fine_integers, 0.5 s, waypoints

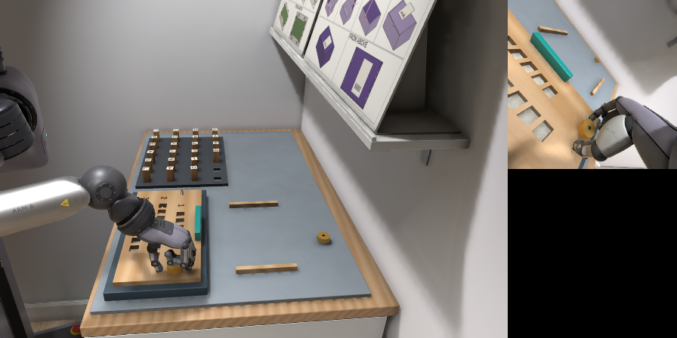R 336 -424 52, -1 1 -100, 97 -26 -1, 24, tips 13 14 104, 13 65 105, 5 36 63, -8 34 55. Base. Camera 250 -996 552, 34 82 -47, 93 -37 3
33568,-42395,5170,-24851,-19027,55,2441,1265,1383,10427,1277,6526,10533,531,3641,6257,-838,3415,5505,0,0,0

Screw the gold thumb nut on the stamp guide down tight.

33727,-42494,5171,-16338,-26829,-22,2417,1293,1388,10427,1288,6524,10534,533,3660,6180,-840,3414,5515,-7,-3,-4
